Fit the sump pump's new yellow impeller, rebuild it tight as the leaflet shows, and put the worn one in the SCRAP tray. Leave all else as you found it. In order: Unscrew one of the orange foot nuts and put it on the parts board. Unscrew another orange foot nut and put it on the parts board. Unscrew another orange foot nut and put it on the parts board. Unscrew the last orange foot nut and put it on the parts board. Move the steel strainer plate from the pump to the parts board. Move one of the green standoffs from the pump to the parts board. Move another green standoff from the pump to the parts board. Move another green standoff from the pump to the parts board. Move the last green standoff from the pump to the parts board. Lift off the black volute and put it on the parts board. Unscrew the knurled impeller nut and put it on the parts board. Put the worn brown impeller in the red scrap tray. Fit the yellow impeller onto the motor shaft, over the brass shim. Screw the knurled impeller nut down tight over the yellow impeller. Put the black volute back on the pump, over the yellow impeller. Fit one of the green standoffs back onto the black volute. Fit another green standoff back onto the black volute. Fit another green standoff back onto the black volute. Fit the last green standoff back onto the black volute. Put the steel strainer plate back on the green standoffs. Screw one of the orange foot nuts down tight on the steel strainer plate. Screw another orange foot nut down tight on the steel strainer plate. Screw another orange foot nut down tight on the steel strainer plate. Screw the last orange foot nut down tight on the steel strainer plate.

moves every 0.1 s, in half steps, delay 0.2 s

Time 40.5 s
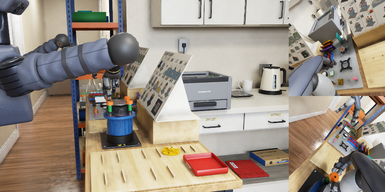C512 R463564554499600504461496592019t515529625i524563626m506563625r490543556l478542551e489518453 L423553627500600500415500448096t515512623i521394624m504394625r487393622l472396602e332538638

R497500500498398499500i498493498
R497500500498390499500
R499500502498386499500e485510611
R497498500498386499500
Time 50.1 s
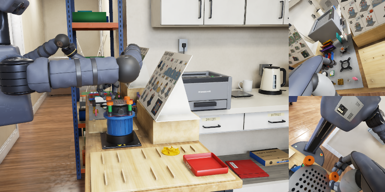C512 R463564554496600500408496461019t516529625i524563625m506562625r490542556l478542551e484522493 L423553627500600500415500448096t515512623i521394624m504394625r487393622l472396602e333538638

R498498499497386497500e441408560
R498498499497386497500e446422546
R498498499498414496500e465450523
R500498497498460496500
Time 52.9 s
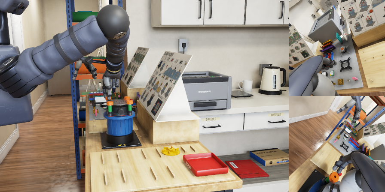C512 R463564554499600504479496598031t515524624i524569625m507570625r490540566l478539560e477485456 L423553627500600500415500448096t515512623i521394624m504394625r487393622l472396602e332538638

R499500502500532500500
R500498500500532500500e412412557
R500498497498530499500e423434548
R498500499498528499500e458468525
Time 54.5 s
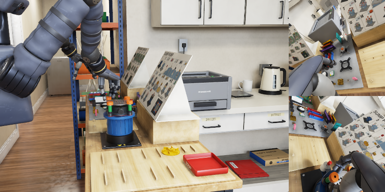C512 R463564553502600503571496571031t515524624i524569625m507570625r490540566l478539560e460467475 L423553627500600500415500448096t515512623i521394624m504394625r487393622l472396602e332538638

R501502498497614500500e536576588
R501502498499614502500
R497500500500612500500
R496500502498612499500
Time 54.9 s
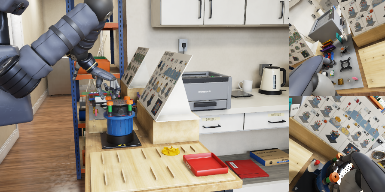C512 R463564554503600500600497494031t515524624i524569625m507570625r490540566l478539560e466480493 L423553627500600500415500448096t515512623i521394624m504394625r487393622l472396602e332538638

R499500502499614502500e498548558
R502502501499608502500e515560541
R504502498499568502500
R501502498500524500500
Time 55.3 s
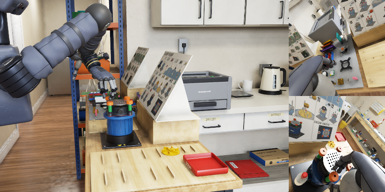C512 R462564554503600498561496420031t515524624i524569625m507570625r490540566l478539560e465489505 L423553627500600500415500448096t515512623i521394624m504394625r487393622l472396602e332538638

R497498497500504500500
hold
Rt500503500i500497500m499496500
R502502501t500505500i500495500m499494500
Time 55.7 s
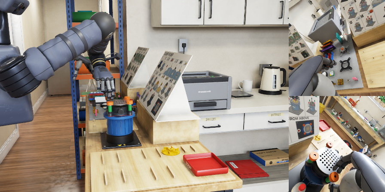C512 R462564553502600496543496410031t515524624i524569625m507570625r490540566l478539560e466491506 L423553627500600500415500448096t515512623i521394624m504394625r487393622l472396602e332538638

R502502501500498500500i500495500
R500500500500496500500t500504500i500495500m500494500e506506500
R498500499500492500500t500504500i500495500m500499500
R498500499500476500500t500503499i499498499m500498499
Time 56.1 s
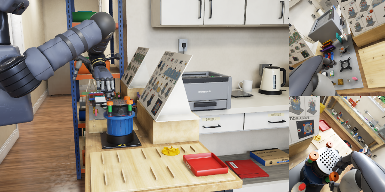C512 R463564554502600496544496410022t515528624i524565626m506564626r490540566l478539560e466491506 L423553627500600500415500448096t515512623i521394624m504394625r487393622l472396602e332538638

R499500502500456500500t500508498i499497499m500497498r500500498l501501498e509500487
R500500500500428500500t500510497i499496498m500495498r500500497
R500500500500402500500i499494498m500495498r500500497l501500497
R500500500500390500500t500510497m500494498r500500497l501500497
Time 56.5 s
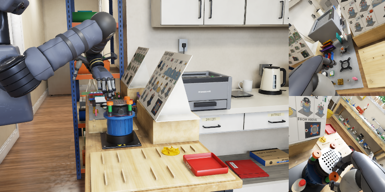C512 R463564554503600497565496424020t516529624i524564626m506564625r490540565l479539559e468491503 L423553627500600500415500448096t515512623i521394624m504394625r487393622l472396602e332538638

R500498500502388501500r500500497e528480427
R500498500502388501500r500500497l500500498
R500498500500388500500r500500497l500500498
R500498500500388500500e541516390
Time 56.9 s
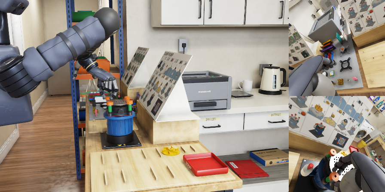C512 R463564554503600500600497497019t515530624i524564625m506563625r490540561l479539555e474487487 L423553627500600500415500448096t515512623i521394624m504394625r487393622l472396602e332538638

R500500500500388500500r500501497l500501498
R498498499503396500500e529536391
R498498499502406501500
R499500502500414500500r499501499l500501499
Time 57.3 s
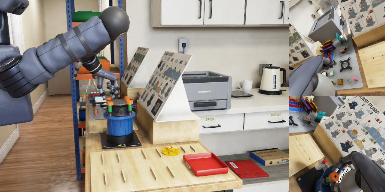C512 R463564554503600502568497573019t515529624i524563625m506563625r491541558l479540553e482493463 L423553627500600500415500448096t515512623i521394624m504394625r487393622l472396602e332538638

R499498502502424501500
R499498502502430501500
R499498502502432501500t502511497r500502499l500501499
R499498502500432500500e521566494
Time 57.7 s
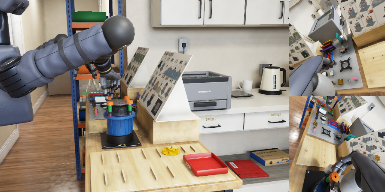C512 R463564553500600503513497599019t515529624i524563625m506563625r490542556l478541552e484500452 L423553627500600500415500448096t515512623i521394624m504394625r487393622l472396602e332538638

R499498502501430498500e526596506
R499498502500428500500e523602519
R500502500500420500500
R500502500500410500500
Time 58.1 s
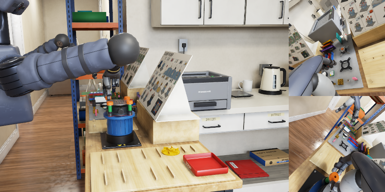C512 R463563554499600504462496592019t515529624i524563625m506562625r490543556l478542551e489518453 L423553627500600500415500448096t515512623i521394624m504394625r487393622l472396602e332538638

R499502502498400499500
R499502502498392499500
R499502502498386499500e485510613
R497500500498386499500
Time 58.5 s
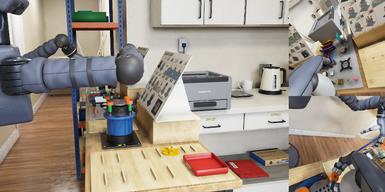C512 R463564554497600502407496536019t516529624i524563625m506562625r490543556l478542551e490527470 L423553627500600500415500448096t515512623i521394624m504394625r487393622l472396602e332538638

R497498500498386499500e469484608
R497500500497386497500e462448601
R497500500497386497500e453416589
R497498500498386496500e447404575
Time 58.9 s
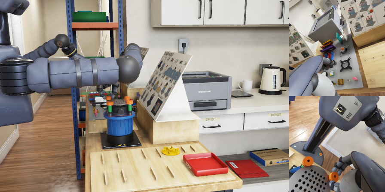C512 R463564554495600500407496463019t516529624i524563625m506562625r490543556l478542551e484523492 L423553627500600500415500448096t515512623i521394624m504394625r487393622l472396602e333538638

R497498500498386496500e440402562
R498498499498386496500t499511497m500496498e444416544
R500496500497412497500e461448527
R500494500498458499500
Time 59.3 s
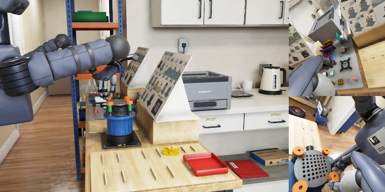C512 R462564554498600497478497403019t517529624i524564625m506562625r490543556l478542551e473503505 L423553627500600500415500448096t515512623i521394624m504394625r487393622l472396602e332538638

R501494498500488497500
hold
hold
hold
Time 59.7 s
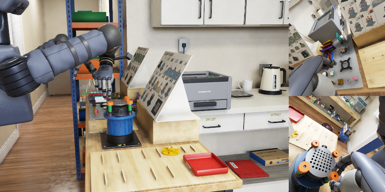C512 R463563554499600496497496400019t515530624i524564625m506563625r490543556l478542551e471501506 L423553627500600500415500448096t515512623i521394624m504394625r487393622l472396602e332538638

hold
R501490498500512500500e496488499
R501480498500524500500e495484496
R502478494500528500500e501488490
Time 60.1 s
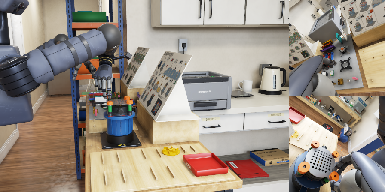C512 R462563554500600496495496400019t515530624i524564625m506563625r490543556l478542551e471500506 L423553627500600500415500448096t515512623i521394624m504394625r487393622l472396602e332538638

R507482482500528500500
R519484456500544500500
R534484429500562500500e543486416
R550488414500576500500e546486393
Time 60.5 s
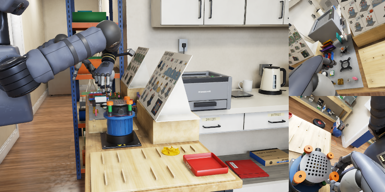C512 R463558551499600496473496404019t515530624i524564625m506563625r490543556l478542551e473497500 L423553627500600500415500448096t515512623i521394624m504394625r487393622l472396602e332538638

R557494412500582500500e543494382
R550498432499568502500e529500401
R536498457499548502500e516502432
R524500475500532500500e509502455
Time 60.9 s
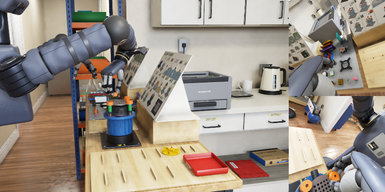C512 R474556533497600498425496434019t515530624i524564625m506563625r490543556l478542551e482496477 L423553627500600500415500448096t515512623i521394624m504394625r487393622l472396602e332538638

R520500480500526500500e507504464
R530502471500538500500e507506451
R546508458500554500500e514522428
R565522445500576500500e517542402
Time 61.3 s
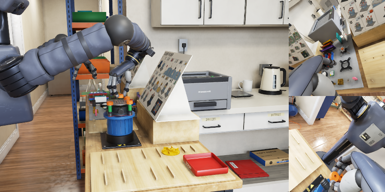C512 R481557526496600498408496460019t515530624i524564625m506563625r490543556l478542551e483496467 L423553627500600500415500448096t515512623i521394624m504394625r487393622l472396602e332538638

R576538438500592500500e512558384
R578558443500600500500e503570382
R571574450500604500500
R559594461501604498500
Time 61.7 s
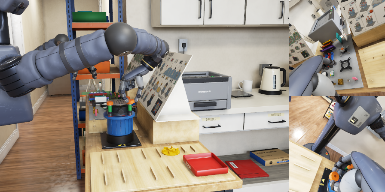C512 R496565513496600501403496525019t515530624i524564625m506563625r490543556l478542551e486508443 L423553627500600500415500448096t515512623i521394624m504394625r487393622l472396602e332538638

R546608471501602498500
R531612482501594498500
R519608490501582498500
R508584496501560498500
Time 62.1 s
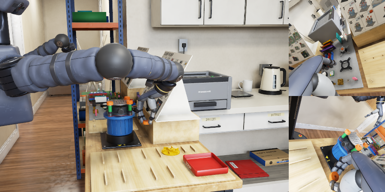C512 R506584507497600503442496581019t515530624i524564625m506563625r490543556l478542551e481520424 L423553627500600500415500448096t515512623i521394624m504394625r487393622l472396602e332538638

R501556498501540498500
R499538502500522497500
R499530502500510497500
R499530502
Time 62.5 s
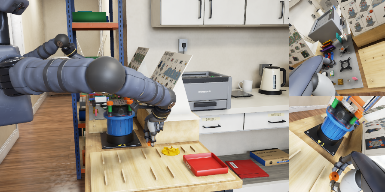C512 R508601506498600504479496598019t515530624i524564625m506563625r490543556l478542551e478524419 L423553627500600500415500448096t515512623i521394624m504394625r487393622l472396602e332538638

R499528502
R500516500
hold
hold
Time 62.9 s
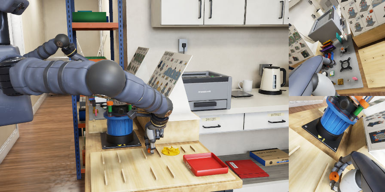C512 R508607506499600504482496598019t515530624i524564625m506563625r490543556l478542551e479526420 L423553627500600500415500448096t515512623i521394624m504394625r487393622l472396602e332538638

Rt502510498m500494498
hold
R499500502
hold
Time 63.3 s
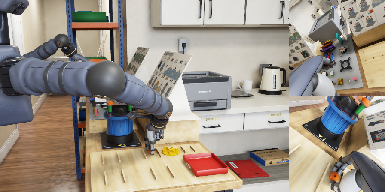C512 R508607506500600504482496598019t515530624i524564625m506563625r490543556l478542551e479526420 L423553627500600500415500448096t515512623i521394624m504394625r487393622l472396602e332538638

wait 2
Rt501505499i500497500m500497499
R500496500t500501500i500499500m500499500
R500472500t500498500i500502500m500502500
R500446500500504500500t500497500i500503500m500503500
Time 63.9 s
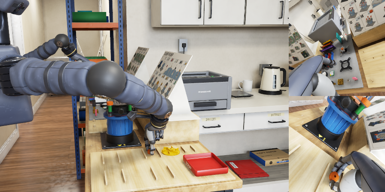C512 R508607506500600504481496598019t516529624i524564626m506563625r490543556l478542551e479526420 L423553627500600500415500448096t515512623i521394624m504394625r487393622l472396602e332538638

R500432500500526500500t500497500i500504500m500504500
R497430500500548500500t500495500i500505500m500507500r500499502l500499501e471484457
R497432500500560500500r500496504l501497503e471492460
R499436502500564500500m500503500r500499505l500499504e475484468
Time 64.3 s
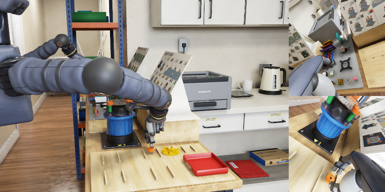C512 R508595506500600504495496600027t516526624i524568625m506567625r490543556l478542551e475523414 L423553627500600500415500448096t515512623i521394624m504394625r487393622l472396602e332538638

R497438503502564501500i500501500r500499503l500499503e481486479
R495442506502566501500r500501504l501499505
R494446510499568502500
R494446513500568500500r500500503l501500504
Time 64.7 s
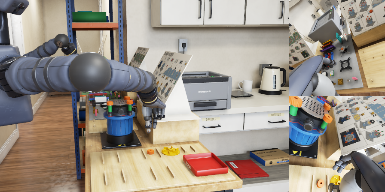C512 R507581506502600504541496591034t515522624i524571625m506571625r490541561l478540555e470520408 L423553627500600500415500448096t515512623i521394624m504394625r487393622l472396602e332538638

R489446519500572500500r500500502
R484446525500580500500l500500501e532444564
R479446534500586500500r500499501
R470448545499596502500
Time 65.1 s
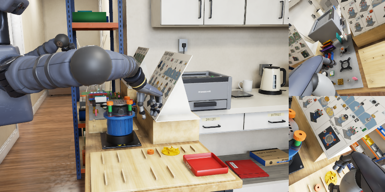C512 R505569510503600503582496557034t515522624i524571625m506571625r490541565l479539560e475512416 L423553627500600500415500448096t515512623i521394624m504394625r487393622l472396602e332538638

R463456556499604502500r500499501e537418667
R457468563497606500500e521428686
R454478566496602502500e494430684
R459488554497584503500e473436650
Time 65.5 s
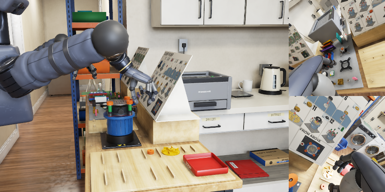C512 R499559520504600501599496487034t515522624i524571625m506571625r490540566l479539560e482496449 L423553627500600500415500448096t515512623i521394624m504394625r487393622l472396602e332538638

R468494541499564502500e469456608
R480498527499542502500e477476570
R487502518499530502500e481486550
R484506525500540500500e475484560
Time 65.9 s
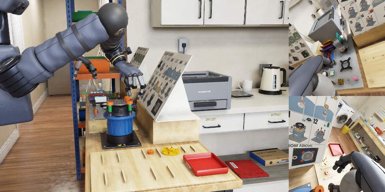C512 R491556531503600497574496433034t515522624i524571625m506571625r490540566l479539560e477486474 L423553627500600500415500448096t515512623i521394624m504394625r487393622l472396602e332538638

R477512533500552500500e476496572
R481516529500548500500e488512558
R490520515500540500500e497520537
R497518503502536501500e502518523
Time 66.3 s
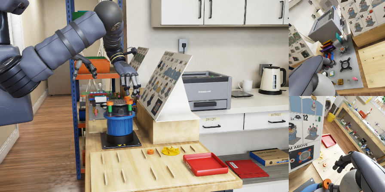C512 R487558537502600496551496414034t515522624i524571625m506571625r490540566l479539560e473485487 L423553627500600500415500448096t515512623i521394624m504394625r487393622l472396602e332538638

R501516498502534501500
R501520498500540500500
R500522500500544500500e493506523
R500514500500528500500e486490520
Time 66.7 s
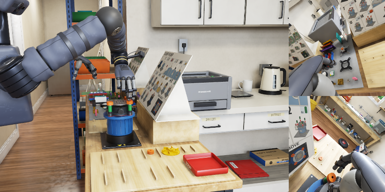C512 R487563538501600496520496402034t515522624i524571625m506571625r490540566l479539560e474490491 L423553627500600500415500448096t515512623i521394624m504394625r487393622l472396602e332538638

hold
hold
R500500500502500501500
R500500500
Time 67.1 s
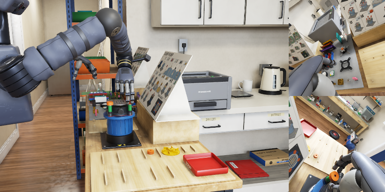C512 R487565538501600496508496400034t515522624i524571625m506571625r490540566l479539560e472489494 L423553627500600500415500448096t515512623i521394624m504394625r487393622l472396602e332538638

R500500500t500504500i500496500m500495500
Rt500505500i500495500
Rt500505500i500495500m500495500
R501500498t499504500i500495500m500495500
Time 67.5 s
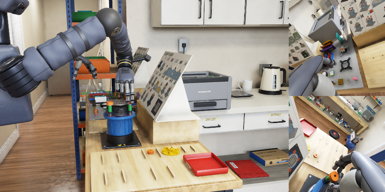C512 R487565538500600496508496400027t516525624i524568625m506567626r490540566l479539560e472489493 L423553627500600500415500448096t515512623i521394624m504394625r487393622l472396602e332538638

R501500498500498500500t499504500i499494500m500495500
R500500500500496500500t500504500i499500500m500499500
R499500502500492500500t500503499i499498499m500498499
R500500500500474500500t501507498i499495498m500496498r500500498l500500498
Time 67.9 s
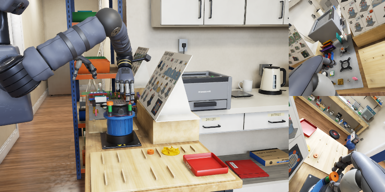C512 R487565537500600496509496400021t515528625i524564626m506564626r490540566l479539560e472488493 L423553627500600500415500448096t515512623i521394624m504394625r487393622l472396602e332538638

R500500500500452500500t501511497i499492498m500493497r500500497l501500497
R500500500500424500500t500511497r500500497
R500500500500400500500r500500497l501501497e495468459
R500500500500390500500r500500497
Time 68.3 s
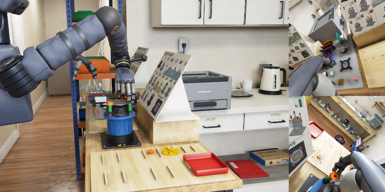C512 R487565538501600496535496406019t516530624i523564625m506563625r490540564l479539557e472486490 L423553627500600500415500448096t515512623i521394624m504394625r487393622l472396602e332538638

R500500500500388500500r500500497l500500498
R500500500500388500500r500500497l500500498e514486412
R500500500500388500500
R500498500500390500500r500501498l500501498e519512388
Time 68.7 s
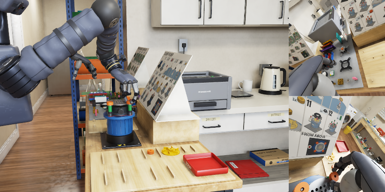C512 R487565537503600498593496464019t515530624i524563625m506563625r490540560l479540555e473481474 L423553627500600500415500448096t515512623i521394624m504394625r487393622l472396602e332538638

R499500502502390501500e528544374
R499500502503394500500
R500500500503400500500t502511497i500495498r499501499l500501499
R499500502500412500500
